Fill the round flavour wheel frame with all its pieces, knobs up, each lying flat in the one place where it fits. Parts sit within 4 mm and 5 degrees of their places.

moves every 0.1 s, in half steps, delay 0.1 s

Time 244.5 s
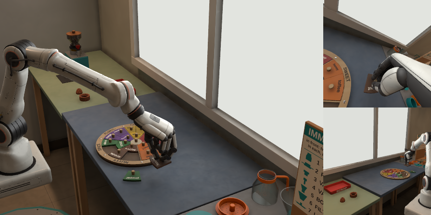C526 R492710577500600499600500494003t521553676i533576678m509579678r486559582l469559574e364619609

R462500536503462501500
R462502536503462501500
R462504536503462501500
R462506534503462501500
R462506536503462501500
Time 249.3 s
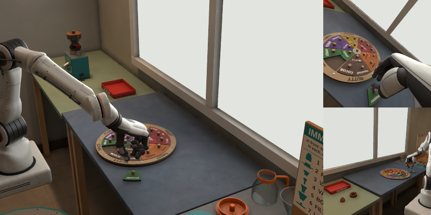C526 R466714578499600502582500557018t521547676i534586678m509586678r486557592l469556584e358618605

R504520464497514499500l501499501
R502520482497508499500
R499512496
R498504501497500499500
R499498503
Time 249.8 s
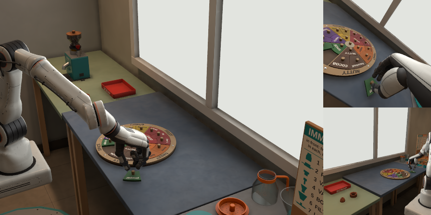C526 R466718572500600501586500551018t521547676i534586678m509586678r486557593l470555585e359618604

hold
R499500503
R499510503
R499520503
R498524501
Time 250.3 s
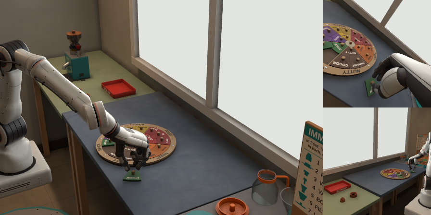C526 R466720573500600500586500551018t521547676i534586678m509586678r486557593l470555585e359618604

R500522500t500502500i500497500m500497500
R500516500t500504500i500495500m500495500
R499512503i500495500m500495500
Rt500503500i500495500m500495500
R498502501t500503500i500495500m500495500
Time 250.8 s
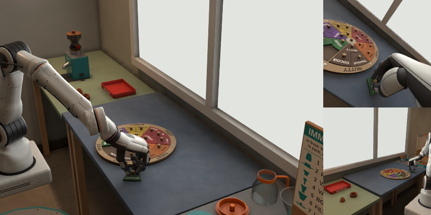C526 R467724573500600500586500551008t521551676i534580678m509580678r486557593l470555585e361619603

Rt500504500i500494500m500495500
Rt500504500i500499499m500500499
Rt500502499i499498499m500499499l500500499
Rt501505498i499497498m500497498r500500496l500500496
R498500501l501500496
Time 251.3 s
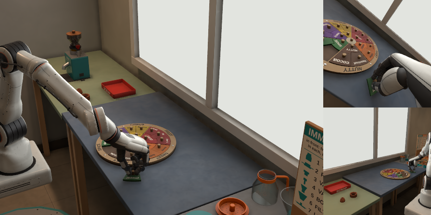C526 R467724573500600500586500551004t521552676i534578678m509578678r486557592l470555583e361619603

R499488503t501505499i499496499m500496499r500500496l501501496
R496470506500502500500r500500496l501501496
R490450514500510500500
R485442527500518500500t500506498r500501496l500501497
R476454543500526500500
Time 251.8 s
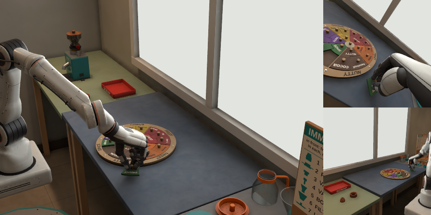C526 R465716576500600500590500544004t522552676i534577678m509577678r486557586l470557577e354616608

R469474554500534500500r500501497l500501497
R467486560500538500500
R468488557500536500500r499502498l500501498
R468492555500534500500
R468494555500534500500
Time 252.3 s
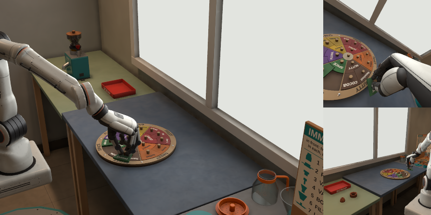C526 R457711591500600500599500512003t521552676i534577678m509577678r486559582l469558574e334613620

R472498549500532500500
R475500546501530502500
R477502545501528502500
R477504545501528502500
R476504543500530500500
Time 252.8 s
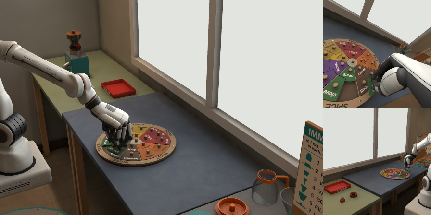C526 R449711604500600500599500484003t521552676i534577678m509577678r485560582l469559574e319615622

R476506543500530500500
R475506546501530502500
R477508545501528502500
R478514543501528502500
R480522538501526502500
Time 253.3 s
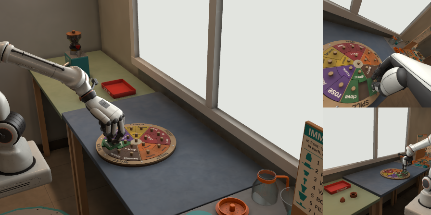C526 R443714616501600500591499458003t521552676i534577678m509577678r485560582l469559574e312616617

R486526525501518502500
R494524511500508500500
hold
R500504500501500502500
hold
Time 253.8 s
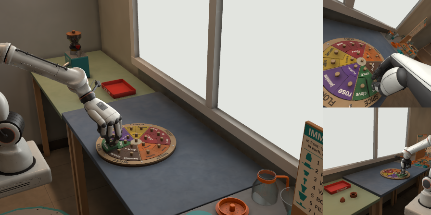C526 R441718620500600500587500450003t521552676i534577678m509577678r485560582l469559574e314616616

hold
hold
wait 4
R502502499500498500500
R502506499500496500500
R499508498
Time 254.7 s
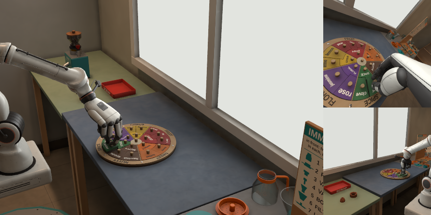C526 R441719620500600500587500451003t521552676i534577678m509577678r485560582l469559574e315616616

R499508498
R500508500
R500510500
R500508500
R500506500
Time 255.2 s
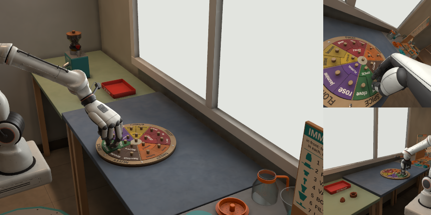C526 R441721619500600500588500452003t521552676i534577678m509577678r485560582l469559574e316616616

hold
hold
hold
R500500500t500503499i500499499m500499499
R500502500t500499500i500499500m500499500
Ri500501500m500501500
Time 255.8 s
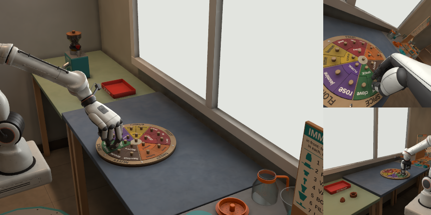C526 R441722619500600500588500452004t521552676i534578678m509577678r485560582l469559574e316616616

Rt500498500i500502500m500502500
R500500500t500498500i500503500m500503500
R500496500t500497500i500504500m500503500
R500488500t500494500i500508500m500507500r500498503l500499502
R500476500t500497500i500504500m500505500r501496505l500500505
R500458500t500494500i500507500m500508500r500498509l500499505
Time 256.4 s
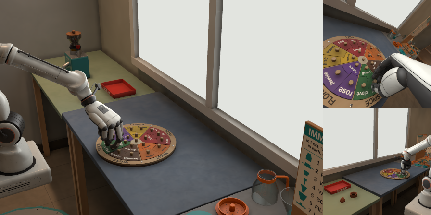C526 R441720619500600500588500452016t521546676i534584678m509584678r486558584l469558575e315616616

R500444500t500490500i500510500m500511500l500500504
R497430499500498500500t500485500i500515500m500515500r500501505
R497418499t500483500i500517500m500516500l501500502
R500416500t500483500i500517500m500517500r500500502l501500502
R501418502t500484500i500516500m500516500
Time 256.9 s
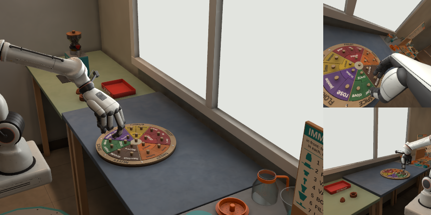C526 R441702619501600500588499452055t521528676i534604678m509604678r486557593l469558581e308618615

R500428500t500490500l500499502
R500440500t500496500
R502458499
R502472499l501499501
R500488500
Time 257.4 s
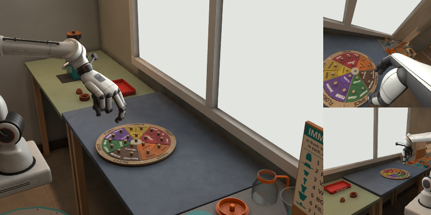C526 R441686619500600500588500452080t521516676i534617678m509617678r486557594l469557583e307618615

Rl501499501
R500500500
hold
hold
hold
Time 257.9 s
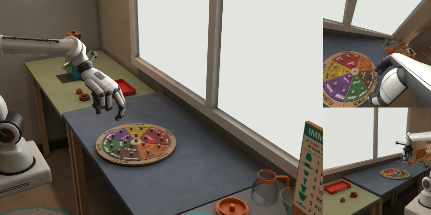C526 R441685619500600500588500452080t521516676i534617678m509617678r486557594l470555584e307618615

hold
hold
hold
hold
hold
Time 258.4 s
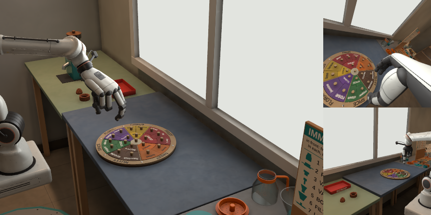C526 R441685619500600500588500452080t521516676i534617678m509617678r486557594l470555584e307618615

done
